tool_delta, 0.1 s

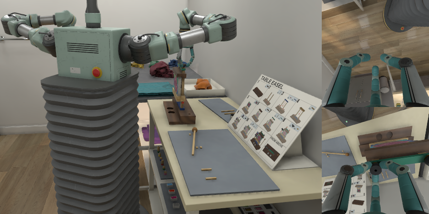R 125 266 1452, 0 100 0, 57 0 82, 23, tips 0 -18 146, 17 10 147, -17 11 147. L -521 289 1607, 0 100 0, 44 0 -90, 29, tips 0 22 147, 19 -11 147, -20 -11 147. Base. Camera 571, 1 33 94, 100 -2 0

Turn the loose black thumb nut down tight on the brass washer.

R500500500500500561485t500514493i483490490m517489490 L500500500500500500501t500500500i500500500m500500500 B500500500
